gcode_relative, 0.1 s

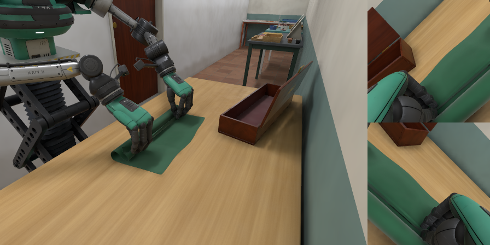R 544 -98 803, 0 -1 -100, 99 16 0, 0, tips 15 41 125, 21 53 126, 4 50 125, -13 49 122, -28 51 110. L 543 111 803, -1 -1 -100, -99 13 1, 0, tips 15 -39 125, 21 -51 126, 4 -49 125, -13 -50 122, -28 -51 110. Base. Camera 864 -473 1134, -40 78 -48, 88 47 2

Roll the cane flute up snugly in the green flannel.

T1 G91 G1 X1.7 Y0.2 Z0.4 A0.0 B0.0 C0.0 S20.8
T1 M100 (thumb) -0.1 -6.0 0.1
T1 M100 (index) 0.3 4.4 -0.5
T1 M100 (middle) 0.4 2.2 -0.7
T1 M100 (ring) -0.3 5.7 0.7
T1 M100 (little) 0.2 3.4 -0.1
T2 G91 G1 X1.8 Y0.1 Z0.0 A0.0 B0.0 C0.0 S22.2
T2 M100 (thumb) -0.5 6.0 0.1
T2 M100 (index) 0.0 -4.8 0.3
T2 M100 (middle) -0.1 -6.0 0.2
T2 M100 (ring) -0.3 -5.2 0.4
T2 M100 (little) 0.7 -5.2 -0.6
